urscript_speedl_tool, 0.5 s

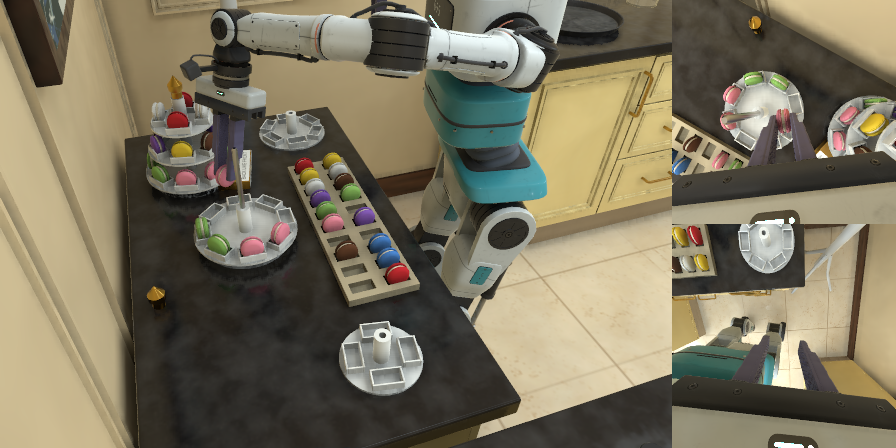R 98 458 1316, 0 100 0, -10 0 99, 50. L -210 578 849, -14 96 -22, -83 1 56, 21. Base. Camera 707, 0 64 77, 100 1 0

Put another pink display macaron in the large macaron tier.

speedl(in_tool([0.000, 0.000, 0.000, 0.00, 0.00, 0.00]), a=5) # right
rq_move(155) # right
speedl(in_tool([0.011, 0.046, 0.104, 0.05, 0.06, -0.14]), a=5) # left
rq_move(225) # left
set_base([0.000, 0.000, 0.000])
